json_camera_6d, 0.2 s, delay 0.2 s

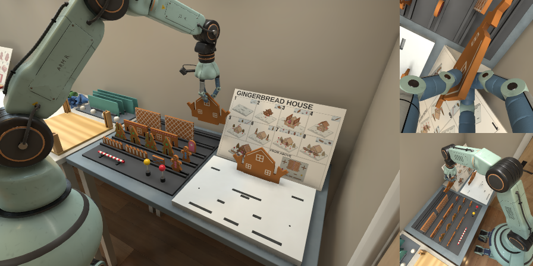R 32 -142 918, 5 83 56, 50 -50 71, 4, tips 0 -14 146, 6 5 144, -6 5 144. Base. Camera 573, 1 -87 -49
{"arm": {"position": [0.032, -0.142, 0.918], "rotation": [-0.866, -0.244, 0.436, 0.497, -0.504, 0.706], "gripper": 0.004, "thumb": [0.000, -0.014, 0.146], "index": [0.006, 0.005, 0.144], "middle": [-0.006, 0.005, 0.144]}, "base": [0.000, 0.000, 0.000]}

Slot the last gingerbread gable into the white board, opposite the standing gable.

{"arm": {"position": [0.055, -0.088, 0.835], "rotation": [-0.866, -0.248, 0.433, 0.493, -0.562, 0.665], "gripper": 0.000, "thumb": [0.000, 0.003, 0.137], "index": [-0.005, -0.007, 0.135], "middle": [0.002, -0.006, 0.136]}, "base": [0.000, 0.000, 0.000]}
